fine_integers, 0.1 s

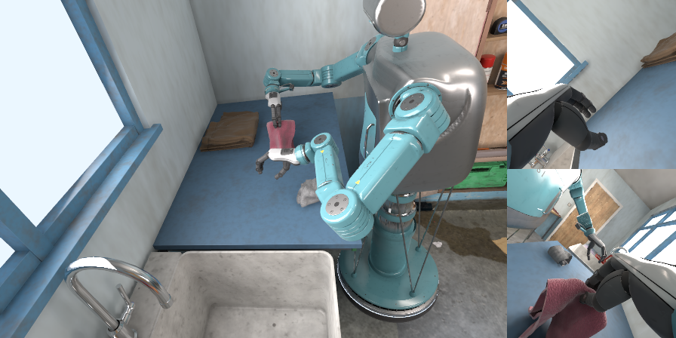R 460 -180 996, -2 43 -90, -3 90 43, 4, tips 15 32 125, 22 51 126, 4 52 127. L 473 128 986, 52 -4 -86, -85 9 -52, 44, tips 15 -17 124, 21 -77 125, 4 -76 125. Base. Camera 316 922 1634, 20 -77 -61, -98 -12 -17
45991,-17965,99629,602,-30517,-6825,392,1548,3246,12451,2212,5056,12578,415,5220,12722,47277,12795,98641,-18231,20154,-5555,4425,1528,-1723,12415,2099,-7658,12536,412,-7639,12522,0,0,0

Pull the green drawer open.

46105,-17491,100916,632,-30655,-6572,0,2020,7369,10435,1708,2234,10934,571,3532,11744,47539,12106,98580,-18239,19609,-5923,4432,1543,-1701,12415,2096,-7672,12536,416,-7658,12527,1,5,2
